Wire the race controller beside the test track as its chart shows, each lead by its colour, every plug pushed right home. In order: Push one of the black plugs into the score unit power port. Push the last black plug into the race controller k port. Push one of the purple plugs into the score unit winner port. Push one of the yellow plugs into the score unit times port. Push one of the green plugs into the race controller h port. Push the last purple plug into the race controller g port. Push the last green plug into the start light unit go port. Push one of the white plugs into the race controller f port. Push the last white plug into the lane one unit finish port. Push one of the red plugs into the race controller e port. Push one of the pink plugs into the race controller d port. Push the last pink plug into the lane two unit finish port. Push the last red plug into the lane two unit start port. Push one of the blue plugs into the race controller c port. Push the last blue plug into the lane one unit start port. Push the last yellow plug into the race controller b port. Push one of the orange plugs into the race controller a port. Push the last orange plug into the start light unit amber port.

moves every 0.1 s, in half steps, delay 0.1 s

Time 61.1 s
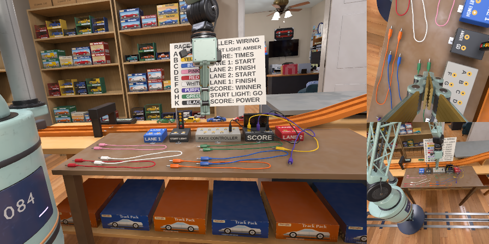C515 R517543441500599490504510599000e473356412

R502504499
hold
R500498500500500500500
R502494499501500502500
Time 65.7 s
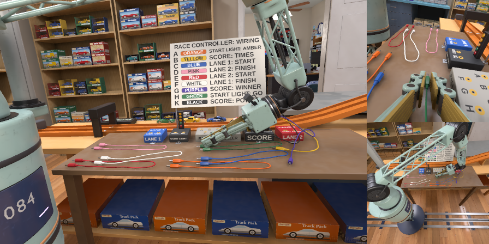C515 R519573437413547513514500599011e536433403

R496476500494500478500
R494468501489498467500
R494456501487496462500
R493452503485494458500
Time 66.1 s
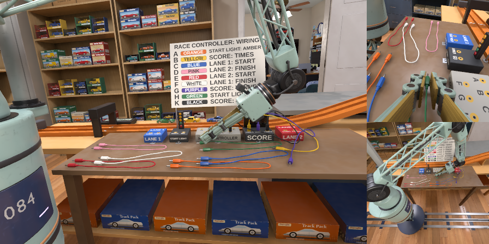C515 R518568437422562510515502599011e530418403

R494450505485494458500
R494448505486492456500
R495448504486492456500
R494446507488492455500
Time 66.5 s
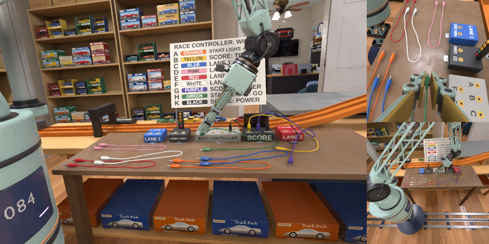C515 R516557438445583502513506599011e512389407

R497446508487490453500
R501446511487490453500
R503448516489492452500
R508450518491494451500
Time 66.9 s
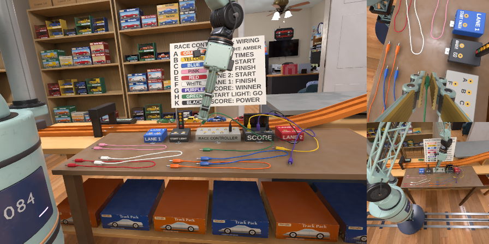C515 R516546440477597493510509599011e488366410

R513452518492496453500
R518456520494498459500
R526464523495500465500
R533474524494500468500
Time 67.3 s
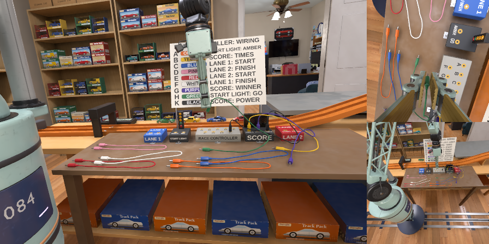C515 R519536444508599490511509599011e468352411

R536486530495500469500
R535496539497502470500
R533506542497502470500
R529520539499500474500
